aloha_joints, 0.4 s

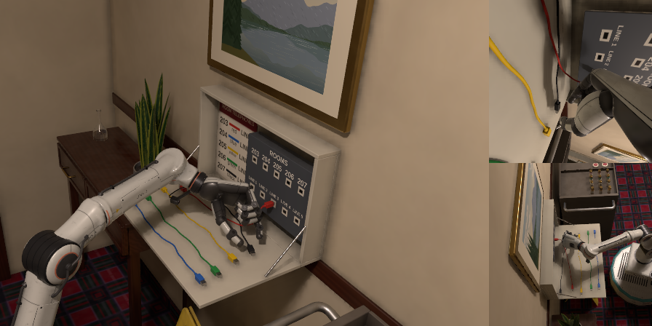R joints -42 16 70 -89 90 -18, 656 210 45, 27 -80 -54, 95 32 1, 25, tips 21 34 176, 21 99 178, 9 62 105, -14 57 94, -30 56 84. Torso joints 189. Base. Camera 298 -845 821, 27 86 -44, 96 -26 7
[-0.729, 0.276, 1.214, -1.549, 1.563, -0.307, 0.18, 0.021, 0.034, 0.176, 0.021, 0.099, 0.178, 0.009, 0.062, 0.105, -0.014, 0.057, 0.094, -0.030, 0.056, 0.084, 0.189, 0.000, 0.000, 0.000]

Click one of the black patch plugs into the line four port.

[-0.731, 0.290, 1.216, -1.562, 1.572, -0.302, 0.15, 0.021, 0.038, 0.176, 0.021, 0.094, 0.178, 0.009, 0.062, 0.106, -0.014, 0.057, 0.094, -0.030, 0.056, 0.084, 0.189, 0.000, 0.000, 0.000]
